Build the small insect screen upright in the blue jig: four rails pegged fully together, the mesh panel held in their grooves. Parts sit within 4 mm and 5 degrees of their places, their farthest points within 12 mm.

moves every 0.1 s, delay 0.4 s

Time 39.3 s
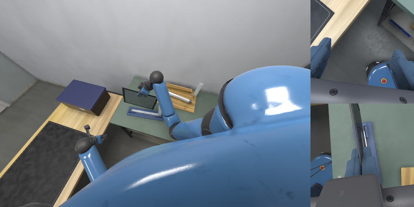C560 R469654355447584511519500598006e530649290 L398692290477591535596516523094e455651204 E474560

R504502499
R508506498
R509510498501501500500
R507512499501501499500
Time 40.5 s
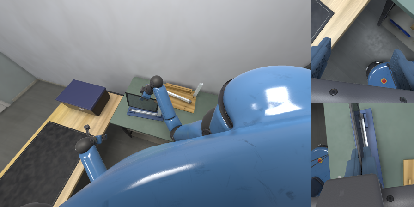C560 R473666354457590509519500598006e531650286 L398692290477591535596516523094e455651204 E474560

R501517499
R501512500
R500509500
R500507500
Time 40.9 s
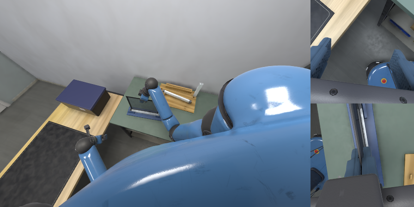C560 R472673354464593507519500598006e530650287 L398692290477591535596516523094e456651204 E474560

R500504500
hold
hold
R500502500500500500526
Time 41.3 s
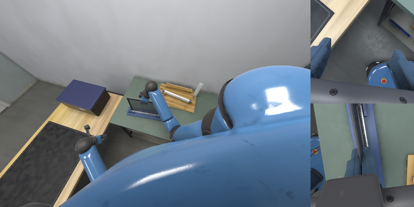C560 R472679354465593507519500598006e531651284 L398692290477591535596516523094e455651204 E474560

hold
hold
hold
hold
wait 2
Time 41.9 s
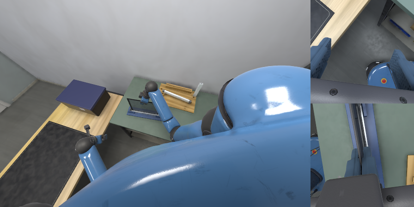C560 R472679354465593508519499598006e531651285 L398692290477591535596516523094e455651204 E474560

hold
R500496500
R500490500
R500480500
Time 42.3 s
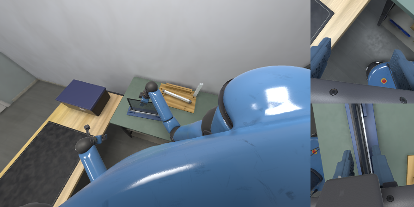C560 R472680354465593507519499598032e532651284 L398692290477591535596516523094e455651204 E474560

R500469500
R502466503
R504469509500501498500
R510477519501502497508
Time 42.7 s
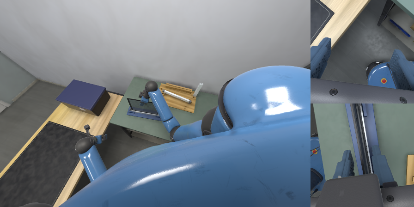C560 R472677354465593507519499598032e531650286 L398692290477591535596516523094e455651204 E474560

R519486531502502496500
R529495538503502495500
R537502539503503495500
R542506535503503494500
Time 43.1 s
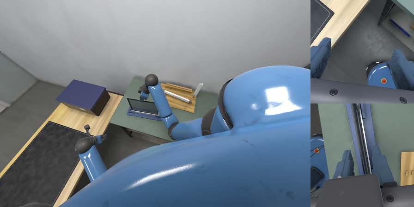C560 R473664356466594508520499598032e528649291 L398692290477591535596516523094e455651204 E474560

R546508531503503493500
R549509526504503493500
R551510522504504492500
R553510519504504491500
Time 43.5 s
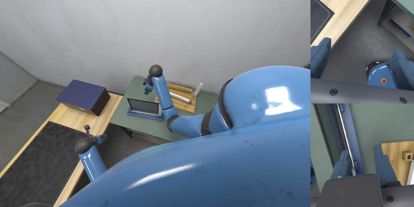C560 R487662372473596513523493597040e529645301 L398692290477591535596516523094e456651204 E474560

R554509516503504490500
R555509512502503489500
R556508510501503488500
R556506509499504488500
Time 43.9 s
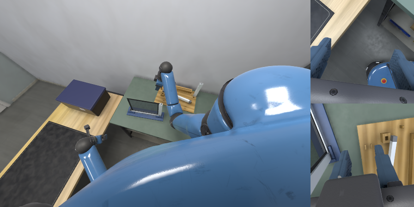C560 R506665383483597518526487596040e533645303 L398692290477591535596516523094e455651204 E474560

R556505507497503488500
R557504505496503488500
R557503505495503489500
R556502505493502490500
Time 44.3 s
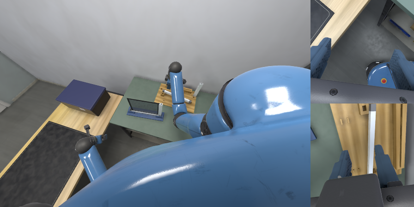C560 R530669389499598521529480594040e538645304 L398692290477591535596516523094e455651204 E474560

R556500504492502490500
R556499505492502490500
R555498506491502491500
R554496508491501492500
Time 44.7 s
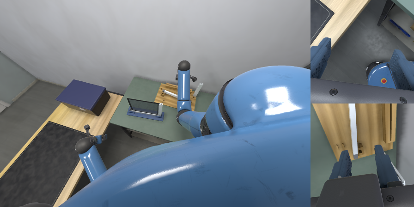C560 R556671391517597515529481594040e543643308 L398692290477591535596516523094e455651204 E474560

R552494511492501493500
R547493513493501494500
R538493514494501496500
R526495513495500497500
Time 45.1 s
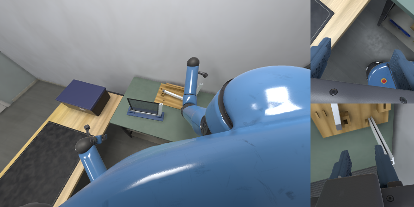C560 R583671394532595500530490595040e552636320 L398692290477591535596516523094e455651204 E474560

R516497510497500498500
R507499505499500498500
R502499502
hold
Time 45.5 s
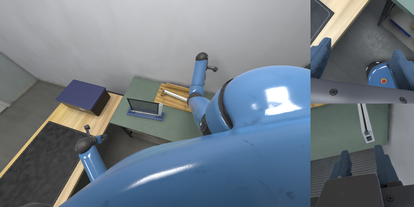C560 R601669399538592490531498595040e558628328 L398692290477591535596516523094e455651204 E474560

hold
hold
R499502500500498500500
R497505500500496500500
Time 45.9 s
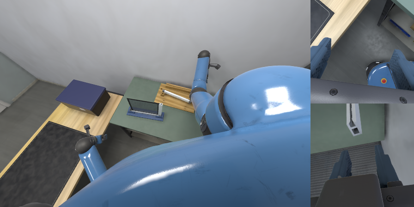C560 R605668401540591487531500595040e560623332 L398692290477591535596516523094e455651204 E474560

R495510499500492500500
R495516499500489500500
R496525499500492500500
R498532500500496500500
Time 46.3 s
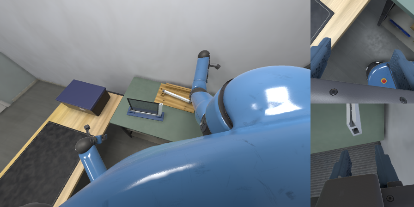C560 R605669401540591488529500596040e559624332 L398692290477591535596516523094e455651204 E474560

R499534500
R500531500
R500523500
R500513500
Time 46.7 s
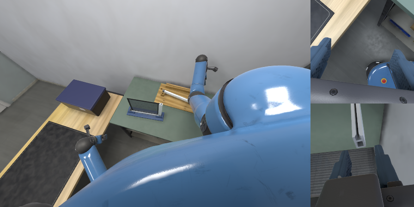C560 R603678401542591493517500599040e558628328 L398692290477591535596516523094e455651204 E474560

R500505500
hold
hold
R500500500500500501460
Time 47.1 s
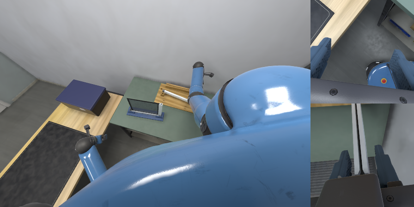C560 R603690401542591493517500599040e558627328 L398692290477591535596516523094e455651204 E474560

hold
R500500500500500500500
hold
R500499499
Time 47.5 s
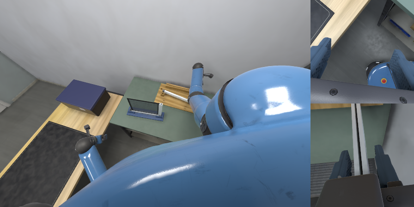C560 R603690401542591493517500599040e558627329 L398692290477591535596516523094e455651204 E474560

hold
hold
hold
R500499500
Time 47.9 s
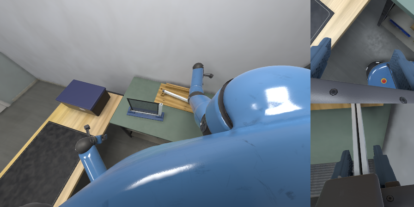C560 R603691401541591493517500599022e558627329 L398692290477591535596516523094e455651204 E474560

R500493500
R500485500
R498473501503504500500
R494461502506509500500
R485455504508512501500
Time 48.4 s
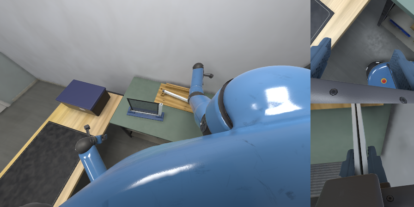C560 R603690401541591493517500599020e558627329 L398692290477591535596516523094e455651204 E474560

R475456507509515502500
R465464509510516502500
R457472511510516502500
R454480512509517503500
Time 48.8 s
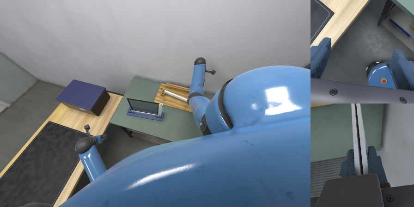C560 R600674402540592496527492596020e557629328 L398692290477591535596516523094e455651204 E474560

R454484512509517503500
R455489510509516504500
R455492509509516504500
R456494508509517504500
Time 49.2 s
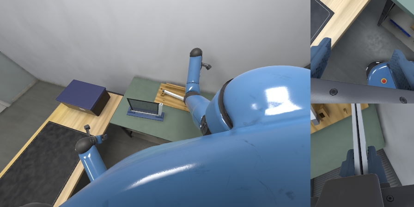C560 R582661407536593500551480584020e550627330 L398692290477591535596516523094e455651204 E474560

R458495507508517504500
R459496507508517505500
R459497506507517505500
R460498505507517505500
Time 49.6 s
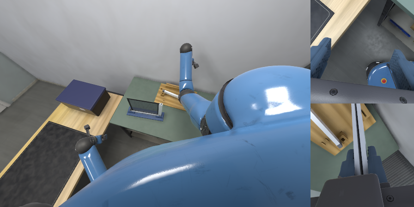C560 R565658411533594504568474568020e544626332 L398692290477591535596516523094e455651204 E474560

R461498504507517505500
R462498503507518505500
R462498502506518506500
R462498501506517506500
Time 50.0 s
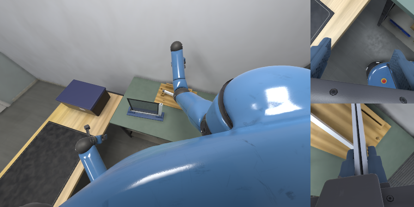C560 R545656414527596507587472541020e535624333 L398692290477591535596516523094e455651204 E474560

R463498501505517506500
R463499501505518506500
R464499500505518506500
R464499498504518506500
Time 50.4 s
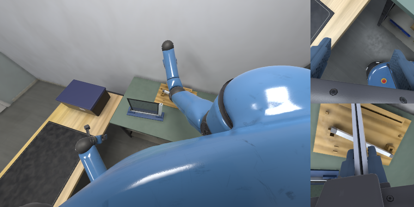C560 R528656415522597510596477514020e529623334 L398692290477591535596516523094e455651204 E474560

R464499497504518507500
R464499496504518507500
R464498495503517506500
R464498494502517506500
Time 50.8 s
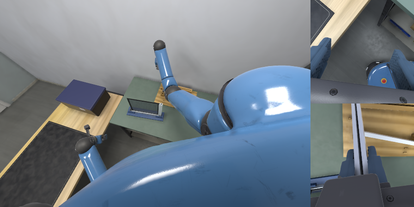C560 R511656415516598512598486486020e523621334 L398692290477591535596516523094e455651204 E474560

R463498494502518507500
R464499493502518507500
R464499491501518506500
R463498489501518506500
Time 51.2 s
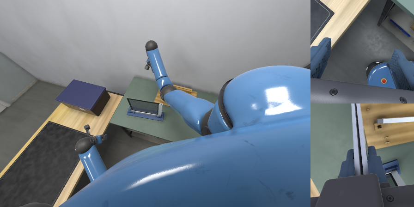C560 R495655413510599513591496460020e517619334 L398692290477591535596516523094e455651204 E474560

R463497488501518507500
R463498486500518507500
R463497485499519506500
R463497483499519506500
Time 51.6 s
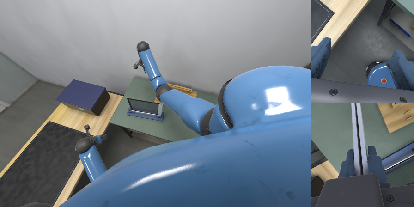C560 R479655409504599513577505436020e510618332 L398692290477591535596516523094e455651204 E474560

R463497481499518506500
R463497478498518506500
R463496476498518506500
R464496474497518506500
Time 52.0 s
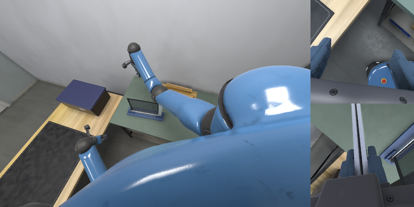C560 R463654403498599512555511417020e504617330 L398692290477591535596516523094e455651204 E474560

R465496471497518505500
R465496468496518505500
R466496466496518505500
R468495464495518505500
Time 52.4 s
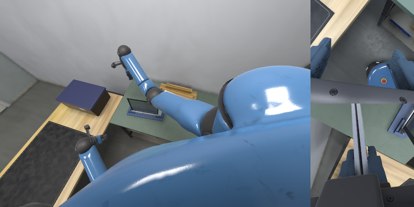C560 R446653393492599510529512405020e498617326 L398692290477591535596516523094e455651204 E474560

R471495462495517504500
R478496465496515503500
R484498470496512502500
R491500478497508502500
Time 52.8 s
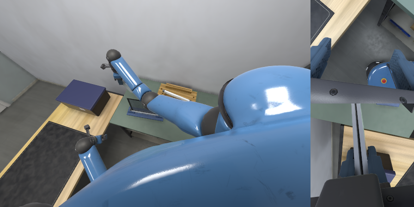C560 R431651378487599506502506400020e492618319 L398692290477591535596516523094e455651204 E474560

R497501487498505501500
R500501495
hold
R500500500500500500500
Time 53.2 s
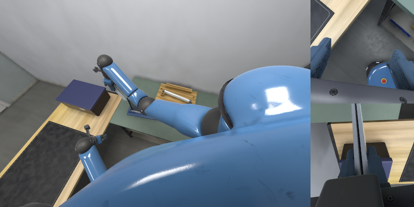C560 R424650365484599504483501401020e489621314 L398692290477591535596516523094e456651204 E474560

hold
R501499499
R505501498
R509504498500500499500
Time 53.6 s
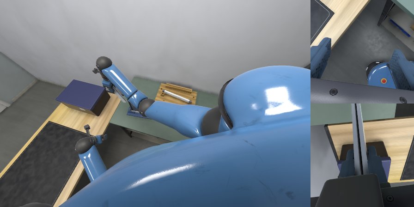C560 R423650363484599503481500402020e489621313 L398692290477591535596516523094e455651204 E474560

R510508498
R509511498
R508513498
R507513499
R505514499500500501500
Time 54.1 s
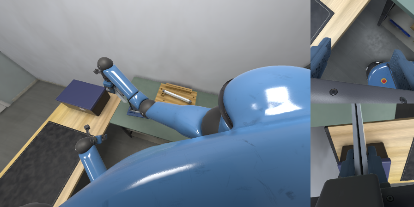C560 R426651363485599503481500402020e491623312 L398692290477591535596516523094e456651204 E474560

R504515499501500502500
R506514499501500505500
R510514498501500507500
R513515497502500510500
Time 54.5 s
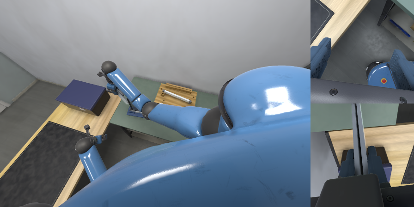C560 R429658362485599503481500402020e495627310 L398692290477591535596516523094e455651204 E474560

R514517497502500511500
R514516497502500511500
R512514497502500510500
R509510498501500507500
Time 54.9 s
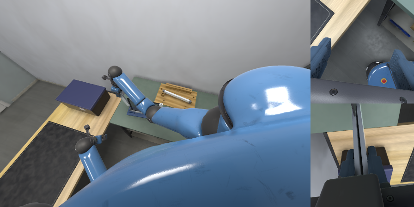C560 R432664361476597505481500402020e503635305 L398692290477591535596515523094e456651204 E474560

R506506499501500504500
R502503500
hold
hold
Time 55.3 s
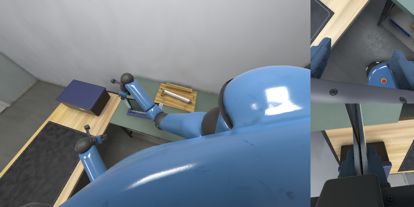C560 R438671360461592507481500402020e513642299 L398692290477591535596516523094e455651204 E474560

hold
R500503499
R501508499
R501510500
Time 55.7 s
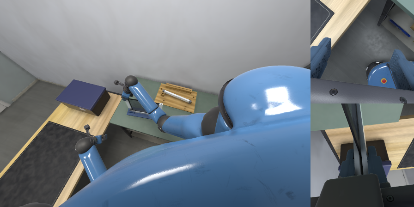C560 R439672360459591508481500402020e514643298 L398692290477591535596516523094e455651204 E474560

R500509500
R500510500
R500511500
R500513500
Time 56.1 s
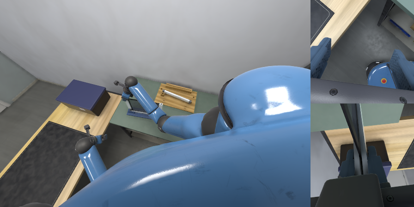C560 R439675360459591508481500402020e514643298 L398692290477591535596516523094e455651204 E474560

R500516500500500500500
R500518500
R500518500
R500516500
